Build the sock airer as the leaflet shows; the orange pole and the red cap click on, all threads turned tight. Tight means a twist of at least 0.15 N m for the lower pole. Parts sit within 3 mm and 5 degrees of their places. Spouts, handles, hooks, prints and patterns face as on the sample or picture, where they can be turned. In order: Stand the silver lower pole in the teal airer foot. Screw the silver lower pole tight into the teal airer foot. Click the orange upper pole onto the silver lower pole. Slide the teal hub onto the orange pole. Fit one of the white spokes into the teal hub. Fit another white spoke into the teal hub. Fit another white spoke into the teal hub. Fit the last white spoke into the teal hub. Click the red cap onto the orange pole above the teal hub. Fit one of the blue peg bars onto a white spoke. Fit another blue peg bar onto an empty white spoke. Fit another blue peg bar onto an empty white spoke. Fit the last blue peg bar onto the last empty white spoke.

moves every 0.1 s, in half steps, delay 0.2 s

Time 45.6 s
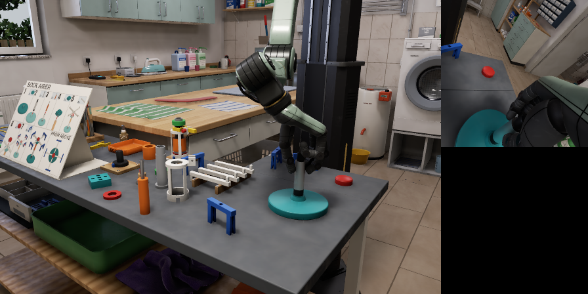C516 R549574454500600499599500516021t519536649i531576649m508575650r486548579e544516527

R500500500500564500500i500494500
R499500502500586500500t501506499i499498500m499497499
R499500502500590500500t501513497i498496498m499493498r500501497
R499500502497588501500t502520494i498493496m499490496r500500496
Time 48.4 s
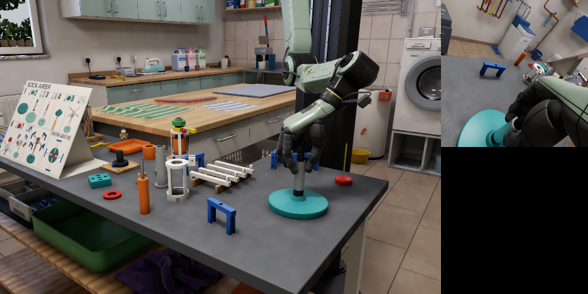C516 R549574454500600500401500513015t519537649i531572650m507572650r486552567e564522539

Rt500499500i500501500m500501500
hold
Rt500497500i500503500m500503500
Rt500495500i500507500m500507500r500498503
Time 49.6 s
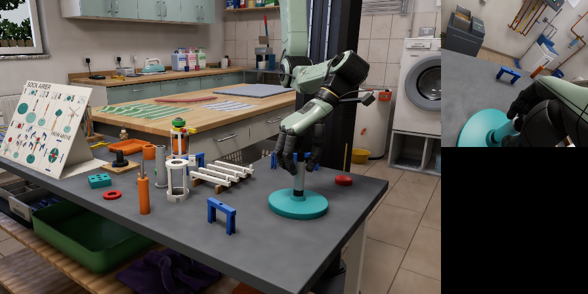C516 R549574454500600501405500468028t519532649i530580650m508580650r486548578e562526552

R500500500497434501500
R499500502498438499500
R500498500498442499500
R500500500498444499500
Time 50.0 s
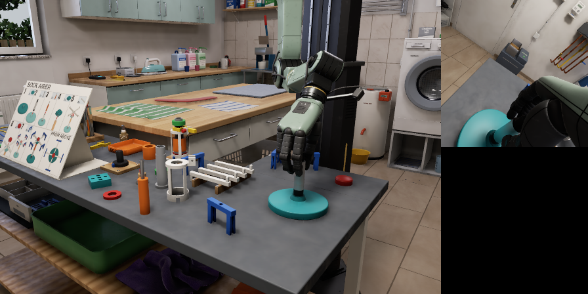C516 R549574454499600501436500423028t519533649i530580650m508580650r486548579e559527565

R498500499499446497500
R497500501499446497500
R500498500498446499500
R500500500500446500500
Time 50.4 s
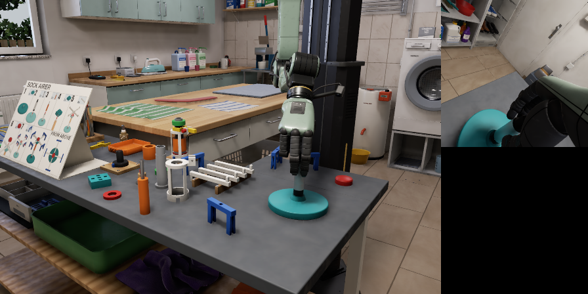C516 R549574454500600500474500403027t519533649i530580650m508580650r486548579e558528570

R498500499500444500500
R498500499500442500500
R498500499500442500500
R500500500500438500500
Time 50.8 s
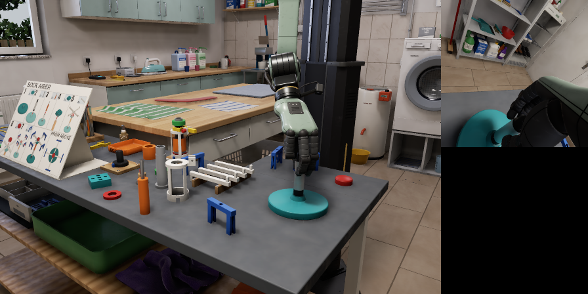C516 R549574454500600500516500401027t519533649i530580650m508580650r486548579e557528567

R500500500500432500500
R498500499502428501500
R498500499503422499500
R498500499503416499500
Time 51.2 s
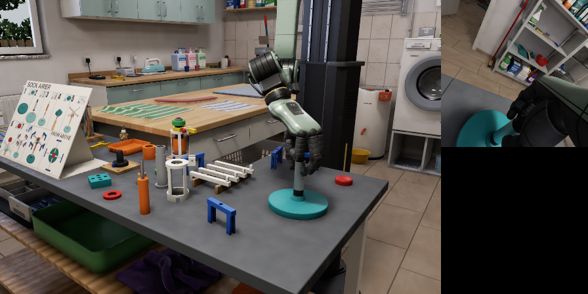C516 R549574454500600499560499420027t519533649i530580650m508580650r486548579e553526557

R498500499502412501500
R500500500502410501500
R502498501502422501500t500504500i500496500m500497500
R500498500502444501500t500505500i500495500m500495500
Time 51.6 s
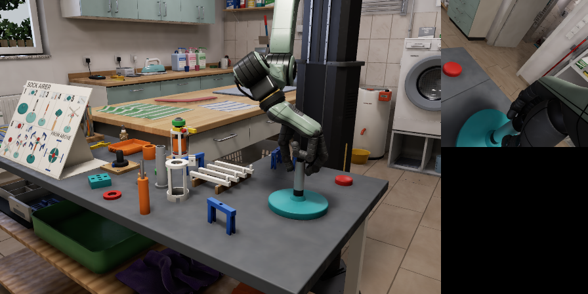C516 R548574454500600499596500471027t519533649i530580650m508580650r486548579e547522539

R500500500502468501500t500505500i500495500
R500500500502490501500t500500499i500495500m500495500
R500500500502502501500i500494500m500495500
R500500500502508501500t500501500i500499500m499500500
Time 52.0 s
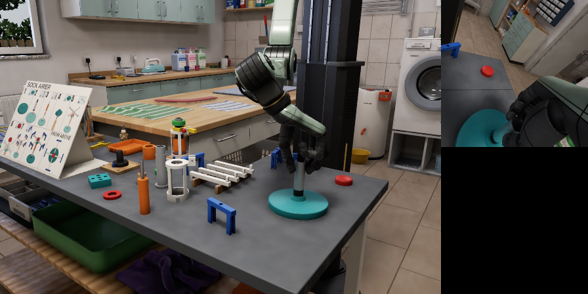C516 R549574454500600499599500516020t520536649i530575650m508575650r486548579e544516527

R500500500500526500500t501512498i499496498m499497498r500500499
R499500502500556500500t502523494i498491496m499492496r500500497
R499500502500578500500i498490496r500500496
R501500503500588500500t503522493i498489496m500491496
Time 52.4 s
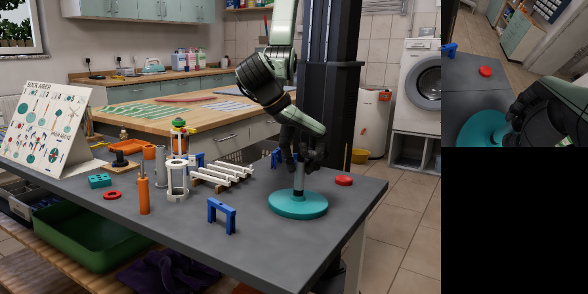C516 R549574454500600500600500507018t519536649i531574650m508573650r486548579e544517529

R502500501497588501500t504524492i498487496m500490496r500500497
R502500501497584501500t504526490i498486495m500489495r500500497
R502500501498580499500r500501497
R502500501498574499500r500501497
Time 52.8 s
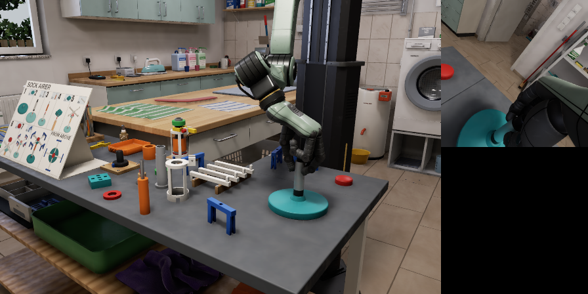C516 R548574454500600501584501446015t519538648i531573650m508572649r486548575e549524546

R502500501499568502500r500501497
R503500499499564502500
R503500499500560500500t504526491r500501497
R502500501500556500500
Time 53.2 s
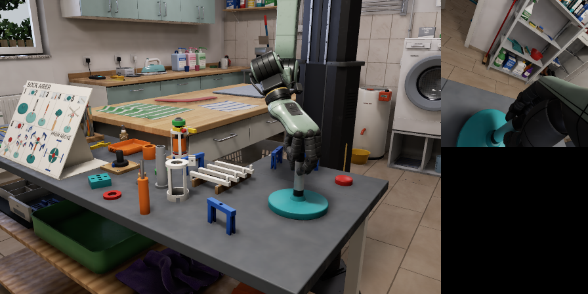C516 R548574454500600500542500409015t519539648i531573650m508572649r486549571e555527561

R503500499499554502500
R503500499499554502500r500502499
R503500499499554502500
R503500499499554502500
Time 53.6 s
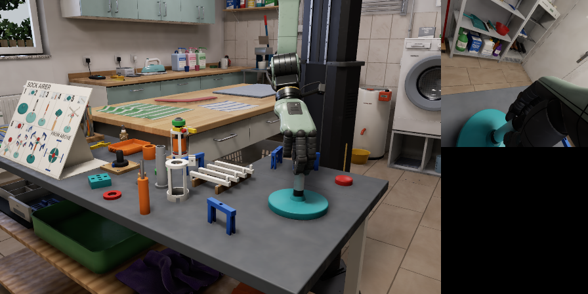C516 R548574454500600500499500400015t519538648i531573650m508572649r486550568e558528569

R503500499500556500500
R501500498500556500500t505526490
R501500498499556502500
R501500498501554503500
